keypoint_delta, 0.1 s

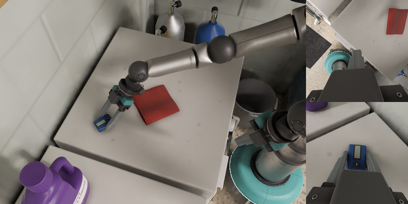R -178 819 445, -57 72 -40, -57 2 82, 44. L 227 643 291, -25 94 23, -49 -33 81, 0. Camera 1684, -1 84 54, 100 1 0

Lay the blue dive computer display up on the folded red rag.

R500501500496500506504500494 L500500500499500500499500500
